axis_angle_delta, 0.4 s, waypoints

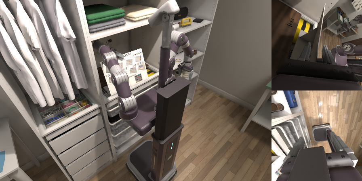R 74 -460 158, 0 0 -100, -100 -3 0, 93. L 489 -77 334, -31 -73 -60, -90 2 43, 40. Base. Camera -562 606 959, 61 -48 -63, -64 -77 -4

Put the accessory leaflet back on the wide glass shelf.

right position: 0.0 0.0 0.0; rotation: -0.17 -0.98 -0.03 0.1; gripper: 9.4
left position: 0.7 0.0 1.7; rotation: 0.55 -0.80 -0.22 2.2
